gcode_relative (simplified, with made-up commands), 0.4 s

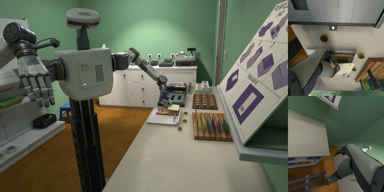R 456 -326 383, 0 0 -100, 100 0 0, 96, tips 15 -12 123, 21 106 124, 4 106 125, -13 107 122, -28 104 102. L 207 543 65, 91 -34 -22, 29 16 94, 0, tips 15 -40 124, 17 -52 125, 7 -45 63, -11 -43 56, -22 -42 51. Base. Camera 1125 -457 559, -74 60 -29, 64 76 -5

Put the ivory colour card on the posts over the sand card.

T2 G91 G1 X0.3 Y0.6 Z-5.9 A-3.0 B2.3 C1.2 S0.1
